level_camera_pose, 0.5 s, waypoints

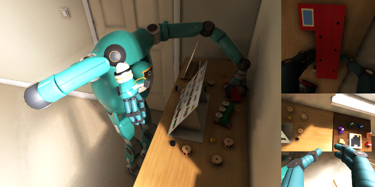R -55 507 499, 26 90 -34, -26 -27 -93, 31, tips 0 -25 145, 12 24 146, -12 24 147. L 525 891 1011, -2 100 1, 99 2 -14, 73, tips 0 46 145, 12 -45 147, -12 -45 147. Base. Camera 907, -7 62 78, 99 11 0
R486627375526590466474473407031t500500500i500500500m500500500 L631723503498600501599502486073t500500500i500500500m500500500 B500500500

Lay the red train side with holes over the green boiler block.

L631721503497600501599503486063t500495500i500505500m500505500
